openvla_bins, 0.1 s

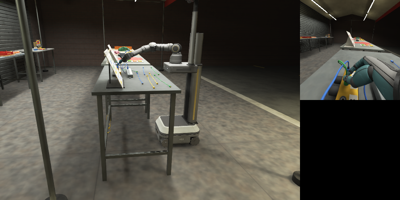R -363 -402 2191, -71 60 37, 9 -45 89, 0, tips 16 34 103, 14 49 105, 6 38 53. Base. Camera 1203, 2 -95 -31

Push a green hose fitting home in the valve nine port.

128 127 128 128 128 128 0 127 121 130 127 134 130 128 128 130 128 128 128
